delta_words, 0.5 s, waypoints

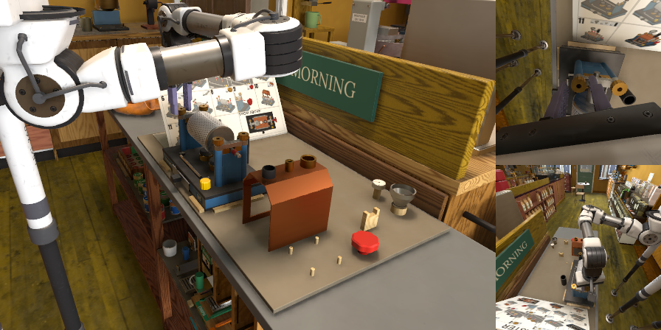R -171 319 946, 0 100 0, 66 0 76, 34. Base. Camera 494, 1 46 89, 100 -2 0

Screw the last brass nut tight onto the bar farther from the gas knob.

R right 0 ccw 69 B500500500
